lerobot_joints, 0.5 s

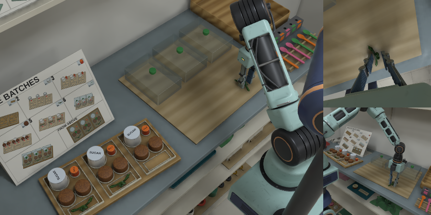R joints 13 51 -35 102 42 42 -65, 415 -317 30, 0 0 -100, -11 -99 0, 31. Torso joints 421. Base. Camera -168 673 1251, 46 -42 -79, -67 -74 0
{"j1.pos": 13.0, "j2.pos": 50.6, "j3.pos": -35.4, "j4.pos": 101.8, "j5.pos": 42.2, "j6.pos": 41.8, "j7.pos": -65.0, "grip.pos": 23, "t1.pos": 421.4, "forward.pos": 0.0, "left.pos": 0.0, "turn_left.pos": 0.0}

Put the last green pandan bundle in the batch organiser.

{"j1.pos": 13.1, "j2.pos": 50.6, "j3.pos": -35.3, "j4.pos": 101.9, "j5.pos": 42.2, "j6.pos": 41.6, "j7.pos": -65.1, "grip.pos": 15, "t1.pos": 421.0, "forward.pos": 0.0, "left.pos": 0.0, "turn_left.pos": 0.0}
